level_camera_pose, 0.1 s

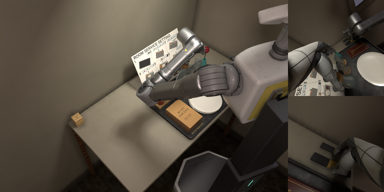R 643 1223 1203, -13 98 11, 72 2 70, 44, tips 14 21 134, 25 81 135, 6 81 135, -11 81 132. L 298 987 1081, 0 100 0, -70 0 -71, 104, tips 8 17 129, 25 -119 131, 7 -119 131, -11 -120 127. Base. Camera 1282, 0 78 63, 100 0 0
R661806551487598511572502570044t500500500i500500500m500500500r500500500 L575747520500600500430500429104t500500500i500500500m500500500r500500500 B500500500

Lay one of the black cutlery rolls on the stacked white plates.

R661811551487599511570502571044 Li500499500r500500501
